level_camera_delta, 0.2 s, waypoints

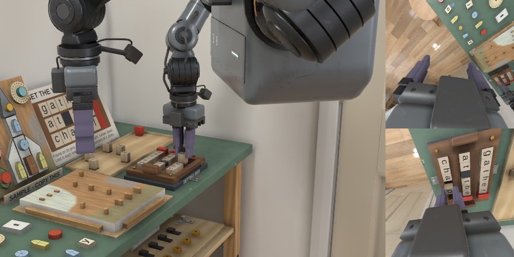R -22 522 1441, 1 100 0, -88 1 47, 19. L -180 319 956, 0 100 0, -19 0 98, 94. Base. Camera 587, 0 31 95, 100 0 0

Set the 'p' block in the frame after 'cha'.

R499504498500499501481 B500500500
